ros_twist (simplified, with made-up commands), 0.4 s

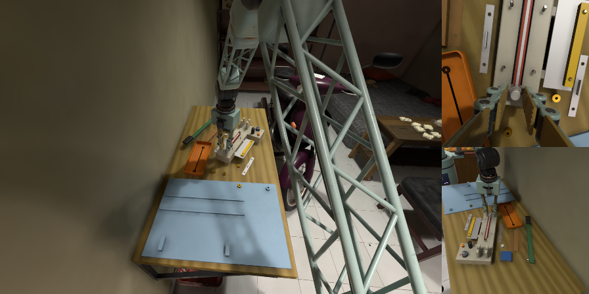R 787 256 96, 0 0 -100, -42 -91 0, 28. Camera 63 217 760, 73 6 -68, 9 -100 0

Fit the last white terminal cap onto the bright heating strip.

twist: {linear: {x: 0.031, y: 0.000, z: 0.054}, angular: {x: 0.00, y: 0.00, z: 0.00}}
gripper: {position: 0.028}
